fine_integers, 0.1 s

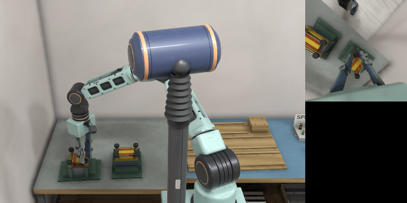R 384 446 111, -1 0 -100, -78 62 1, 29. Base. Camera -963 244 1170, 85 -4 -52, -6 -100 -1
38448,44555,11126,13653,-28169,-93,2940,0,0,0

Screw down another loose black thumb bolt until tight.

38448,44555,10126,13633,-28183,-111,1235,-3,-10,0
